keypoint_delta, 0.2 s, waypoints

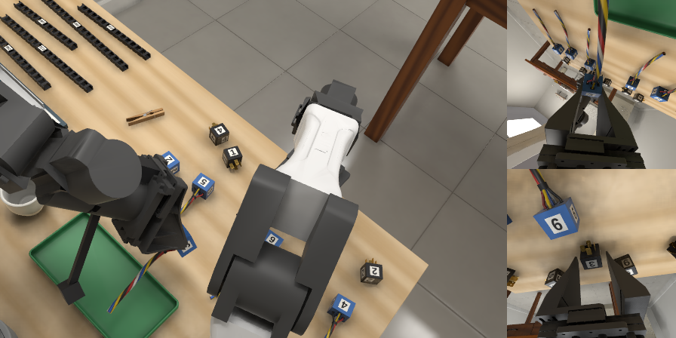R 162 683 372, 13 98 14, -76 1 65, 48. L -22 581 261, 76 62 18, -49 37 79, 29. Camera 699, 12 83 55, 99 -15 0

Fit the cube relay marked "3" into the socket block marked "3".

R499502499478500521524500481 L500500500504497493494504508
